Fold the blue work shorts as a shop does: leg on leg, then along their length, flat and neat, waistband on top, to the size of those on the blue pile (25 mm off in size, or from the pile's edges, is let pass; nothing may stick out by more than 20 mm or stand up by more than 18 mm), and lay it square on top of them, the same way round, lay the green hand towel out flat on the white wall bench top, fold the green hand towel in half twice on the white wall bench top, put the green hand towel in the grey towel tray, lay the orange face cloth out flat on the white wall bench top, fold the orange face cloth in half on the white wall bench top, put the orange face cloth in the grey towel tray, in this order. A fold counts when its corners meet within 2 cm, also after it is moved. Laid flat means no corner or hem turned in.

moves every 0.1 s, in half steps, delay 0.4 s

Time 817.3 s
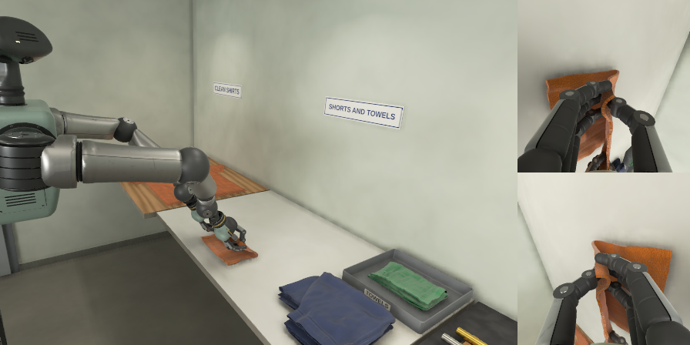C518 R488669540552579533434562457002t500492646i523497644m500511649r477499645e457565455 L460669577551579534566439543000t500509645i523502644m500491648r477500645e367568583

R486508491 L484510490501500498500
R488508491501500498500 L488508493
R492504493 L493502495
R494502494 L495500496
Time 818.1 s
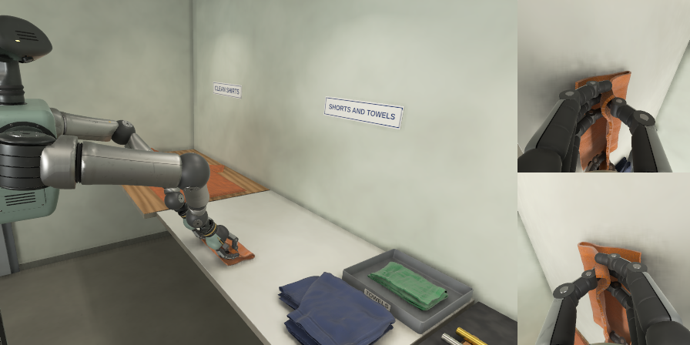C518 R482674536553577535435563457002t500492646i523497644m500511649r477499645e457568454 L454674573553578535565437542000t500509645i523502644m500491648r477500645e365570583

R497498497t500511495i500501501m500489496r500499500 L497496497t500490495i500498500m500509496r500499500
R496498494t500507497i500504501m500491497r500502500 Lt500493497i500496501m500507497r500497501
R496496494t500499499i500511502m500497498r500508501 L497496497t500501499i500489502m500500498r500491502
R495494496t500501499i500508502m500495498r500506501 L495494496t500500499i500492503m500502499r500494502
R495494496t500498499i500509502m500498498r500509501 L497492497t500504499i500491501m500499498r500492501
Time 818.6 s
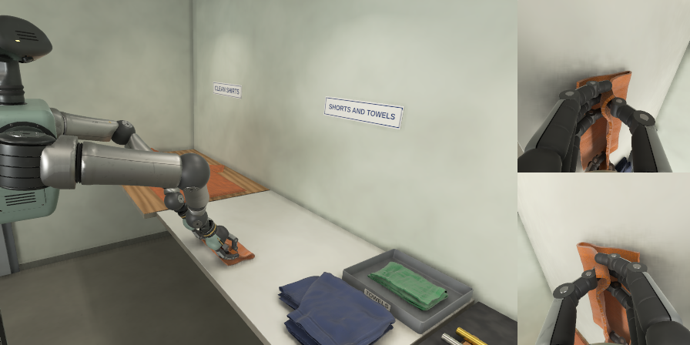C518 R482674536553577535435563457002t500492646i523497644m500511649r477499645e457568453 L454674573553578535565437542000t500509645i523502644m500491648r477500645e365570583

R495494496i500504501m500496498r500504501 L497492497t500502500i500496501m500501499r500497501
R493494495t500496499i500506500m500499497r500505500 L496492494t500506500i500494500m500497499r500495500
R491494495t500498500i500502500m500498498r500501500 L496494494t500503500i500497500m500499500r500498500
R491494495t500495500i500505500m500502498r500504500 L493494495t500505500i500495500m500495500r500495500
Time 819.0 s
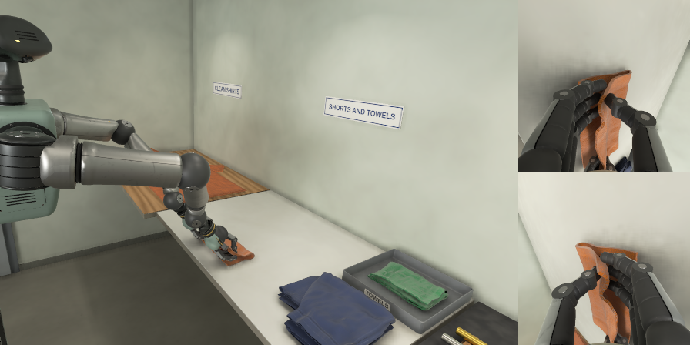C518 R481674535553577534435563457003t500490645i523505646m500511648r477505646e457568453 L454674572553578535565437542003t500510645i523494646m500490647r477493646e365570583

R491492495t500497500i500502500m500502500r500502500 L491494495t500501500i500498500m500498500r500498500
R492492493t500495500i500505500m500506501r500506500 L492494493t500504500i500495500m500495500r500495500
R490494492t500499500i500502500m500503501r500502500 L492494493t500502500i500498500m500498500r500498500
R490494492t500496500i500505500m500505501r500505500 L490494492t500505500i500495500m500495500r500495500
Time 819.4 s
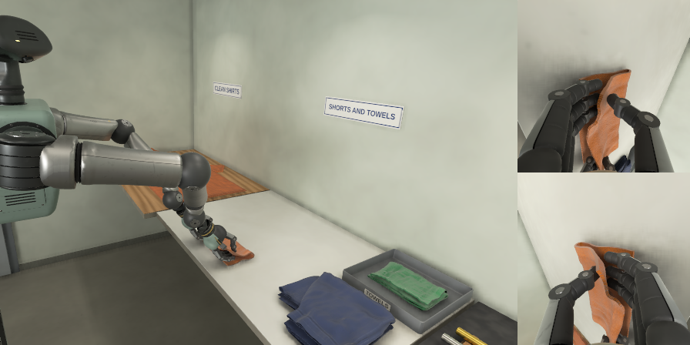C518 R480673534553577534435563457004t500487645i523510647m500510646r477510647e458567452 L453673572553578535565437542008t500514645i523488646m500488646r477489647e364570584

R489494494t500498500i500502500m500502500r500502500 L490494492t500502500i500498500m500498500r500498500
R490494492t500495500i500505500m500505500r500505500 L489494494t500504500i500495500m500496500r500495500
R490494492t500499500i500502500m500502500r500502500 L491494495t500502500i500498500m500499500r500498500
R490494492t500496500i500505500m500505500r500504500 L490496492t500505500i500496500m500496500r500495500
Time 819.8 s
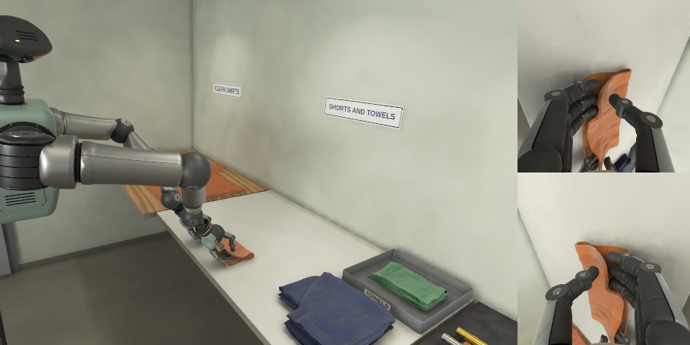C518 R478672533553577534435563458012t500484645i523514647m500514646r477514647e458567452 L451672571553578535565437542016t500517645i523484646m500484646r477485647e364569584

R488494491t500498500i500502500m500502500r500502500 L489496490t500502500i500499500m500498500r500498500
R489496490t500495500i500505500m500505500r500505500 L488496491t500505500i500496500m500495500r500496500
R487498489t500493500i500507500m500507500r500507500 L488496491t500507500i500493500m500493500r500493500
R484496490t500490500i500510500m500510500r500510500 L486496491t500510500i500490500m500490500r500490500
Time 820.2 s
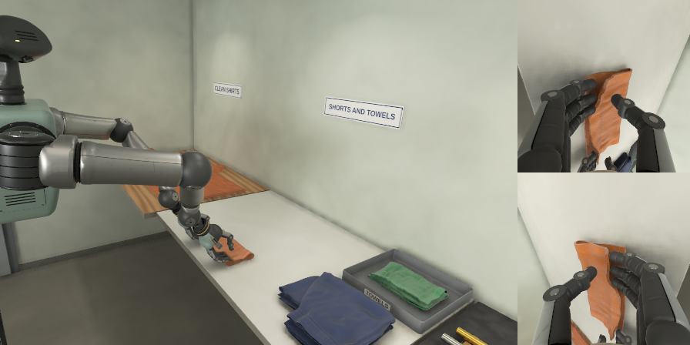C518 R476671532553577535435563458020t500480645i523518647m500518646r477518647e459566451 L449671569553577535565437542023t500521645i523480646m500481647r477480647e362569585

R488496491t500488500i500511500m500511500r500511500 L488496491t500511500i500489500m500489500r500489500
R491496495t500488500i500511500m500512500r500512500 Lt500512500i500488500m500488500r500489500
Rt500490500i500509500m500509500r500509500 L497498497
Lm500495500
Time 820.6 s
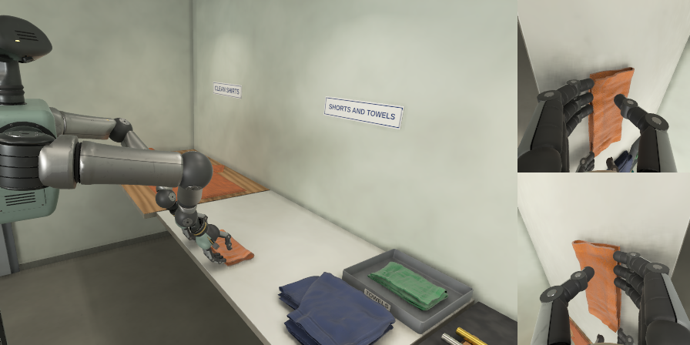C518 R474671530553577535435563458031t500475645i523524647m500524646r477524647e459566450 L447670568553577535565437542034t500526645i523475646m500475647r477475647e362569586

hold
R501498498 L501496498
R504492501498500506500 L504490499496500505500m500499500r500498500
R507484505494500511500t500498500i500501500m500502500r500502500 L509484503494500511500t500502500i500499500
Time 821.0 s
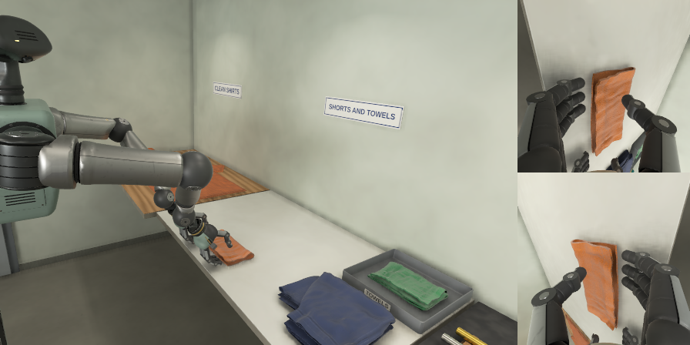C518 R473670529553577534435563458055t500463645i523536647m500536646r477536647e460566450 L446670567553578535565437542057t500538645i523463646m500463647r477464647e361569586

R512482509491500512500t500497500i500503500m500503500r500503500 L515482505493500512500t500503500i500498500m500497500r500497500
R514486509491500512500t500498500i500502500m500502500r500501500 L516484508493500512500t500502500m500499500r500499500
R515488512491500512500t500496500i500504500m500503500r500503500e495488515 L520486509492500510500t500503500i500497500m500497500r500497500
R517490512493500512500t500498500i500501500m500501500r500501500e491490520 L522490510491500512500t500502500i500498500m500499500r500498500
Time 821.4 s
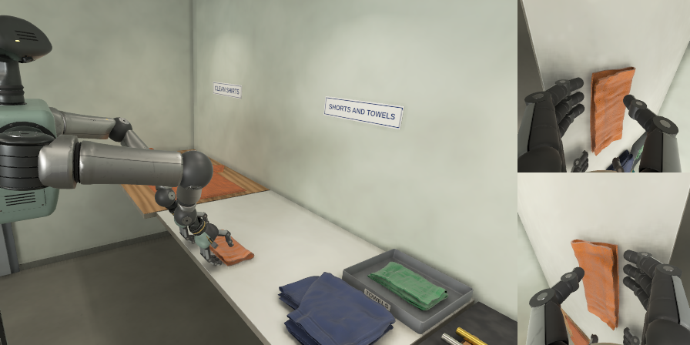C518 R473669530551579534433561457059t500461645i523538647m500537646r477538647e460565449 L447669567551579533567439543060t500539645i523462646m500462647r477462647e361568586

R519496513493500512500t500496500i500504500m500504500r500504500 L522496510491500512500t500504500i500496500m500496500r500496500
R524500515491500512500t500499500i500501500m500502500r500502500 L527500514491500512500t500501500i500499500m500498500r500499500
R527502518491500514500t500496500i500504500m500504500r500504500 L532502516491500514500t500504500i500496500m500496500r500496500
R529504521491502514500t500498500i500501500m500501500r500502500 L532504518493500514500t500502500i500499500m500498500r500499500
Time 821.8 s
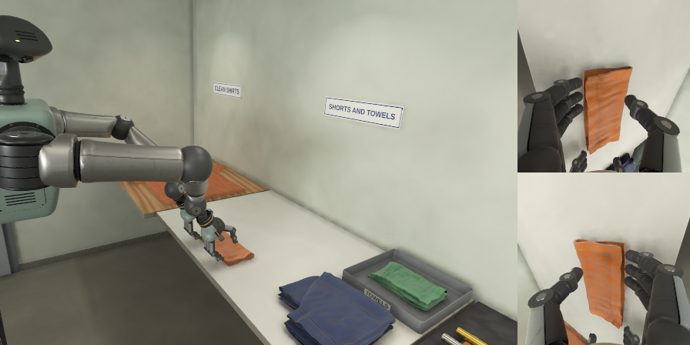C518 R476667533543586528428552453064t500458645i523540647m500540646r477540647e459562451 L451667569544585529572448547064t500542645i523460646m500460647r477460647e364566585

R525504518492500510500t500497500i500503500m500503500r500503500 L527504514494500511500t500503500i500497500m500497500r500497500
R517502512495500509500 L519504511495500509500
R511504506t500498500 L512504507496500505500t500502500
R505510504499500504500 L508510503497500503500
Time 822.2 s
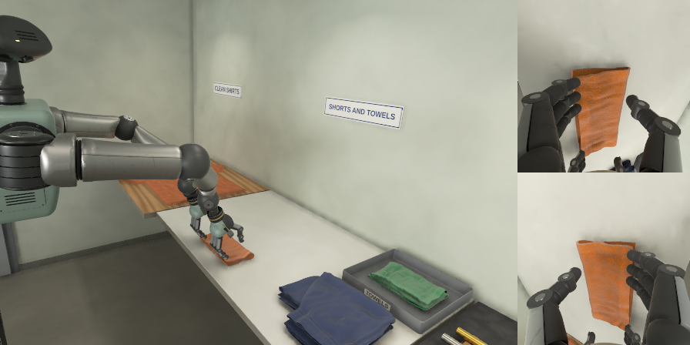C518 R482667537534591523424541450070t500456645i523543647m500543646r477543647e457562455 L457667573534591522576459550070t500544645i523457646m500457647r477457647e369565581

R504518501 L504516501499500504500
R504520501499500502500 L501518503
R503516499499500502500 L502516501
R501510498 L500512500500500500500
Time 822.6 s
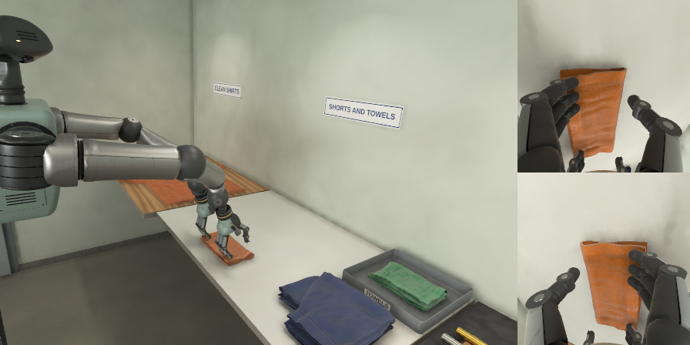C518 R486669539529594519421535449074t500454645i523545647m500545646r477545647e453564461 L461669575529594519579465551074t500546645i523455646m500455647r477455647e375566576

R499506497
L499500497500500500500
Ri500501500
Rr500501500 Li500499500r500499500
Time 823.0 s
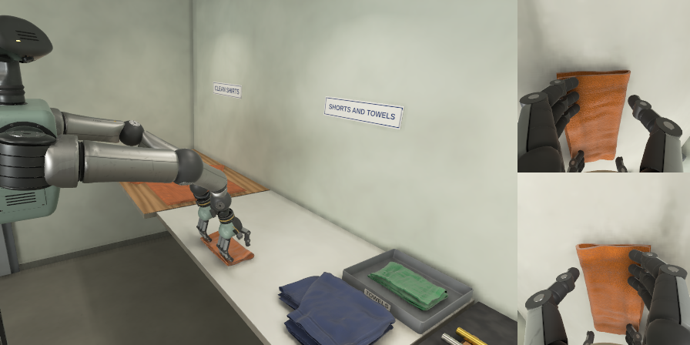C518 R487673540527594518421533448074t500453645i523545647m500545646r477545647e451568463 L462673576527594518579467551074t500547645i523455646m500455647r477455647e377569574

R497500497 L497500497500500500500m500499500
R494500494 L494500494
R491500488 L491500490
R486500484 L490498488
R485500482m500502501 L486498484
